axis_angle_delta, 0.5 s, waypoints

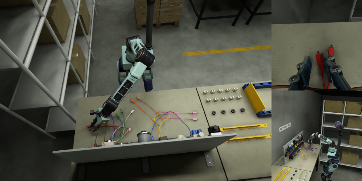R 583 -350 50, 20 -61 -77, -95 -31 0, 28. Base. Camera 993 -42 1164, -53 2 -85, 9 100 -3

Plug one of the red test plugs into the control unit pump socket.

position: -0.4 -0.3 -2.0; rotation: -0.06 -0.15 -0.99 0.4; gripper: 0.0
base: 0.0 0.0 0.0
